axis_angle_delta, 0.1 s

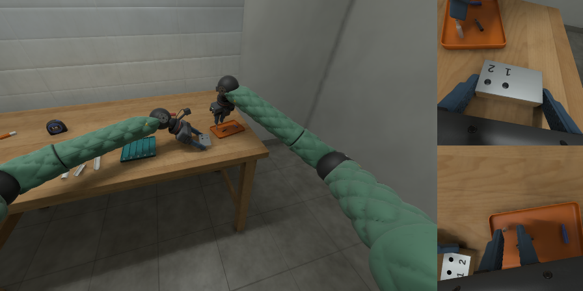R 920 -107 58, 30 14 -94, 44 -90 0, 20. L 814 -11 21, 5 -76 -64, -100 -7 0, 90. Camera 149 -10 522, 77 -10 -63, -12 -99 0

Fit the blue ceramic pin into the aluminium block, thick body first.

right position: 0.6 -1.4 0.0; rotation: -0.45 0.89 0.05 9.1
left position: 0.0 -0.1 -0.2; rotation: 0.27 0.30 0.91 0.1; gripper: 8.0
